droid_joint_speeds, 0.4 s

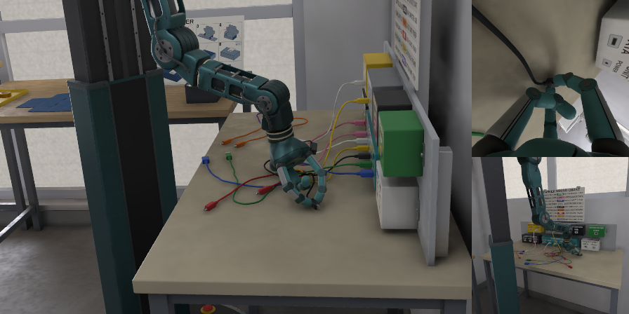R joints -19 3 71 9 -67 38, 463 101 14, 65 -10 -76, 67 -39 63, 21, tips 0 29 105, 13 7 150, -11 6 149. Torso joints 843. Base. Camera 1286 -814 554, -72 62 -33, 67 74 -7

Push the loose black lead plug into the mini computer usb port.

[0.37, -0.18, 0.04, 0.65, 0.31, -0.69, 0.96, 0.000, 0.000, 0.000, 0.000, 0.000, 0.000, 0.000, 0.000, 0.000, 0.000, 0.000, 0.000, 0.000]
